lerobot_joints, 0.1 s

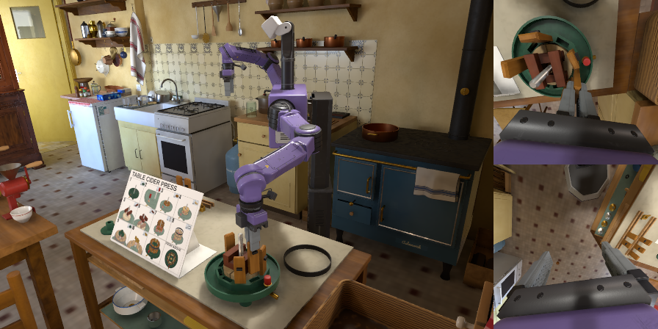R joints 152 54 64 115 -5 -125 100, 370 -206 487, 0 0 -100, 0 100 0, 94. L joints 95 117 80 62 -58 -102 17, 127 808 198, 0 0 -100, -66 75 0, 11. Torso joints 807. Base. Camera -3 1705 794, 14 -93 -35, -99 -14 -4
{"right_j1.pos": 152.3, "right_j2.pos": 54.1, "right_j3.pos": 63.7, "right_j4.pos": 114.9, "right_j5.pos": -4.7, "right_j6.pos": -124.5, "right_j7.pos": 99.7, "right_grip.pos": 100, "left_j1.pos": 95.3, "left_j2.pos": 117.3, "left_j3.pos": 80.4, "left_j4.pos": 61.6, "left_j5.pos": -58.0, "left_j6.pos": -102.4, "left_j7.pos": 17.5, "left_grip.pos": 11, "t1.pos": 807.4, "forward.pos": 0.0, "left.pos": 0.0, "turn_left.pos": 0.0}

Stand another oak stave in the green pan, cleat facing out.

{"right_j1.pos": 152.4, "right_j2.pos": 54.2, "right_j3.pos": 63.6, "right_j4.pos": 115.0, "right_j5.pos": -4.7, "right_j6.pos": -124.6, "right_j7.pos": 99.7, "right_grip.pos": 100, "left_j1.pos": 96.0, "left_j2.pos": 117.2, "left_j3.pos": 77.9, "left_j4.pos": 61.4, "left_j5.pos": -58.6, "left_j6.pos": -99.7, "left_j7.pos": 16.2, "left_grip.pos": 0, "t1.pos": 807.5, "forward.pos": 0.0, "left.pos": 0.0, "turn_left.pos": 0.0}
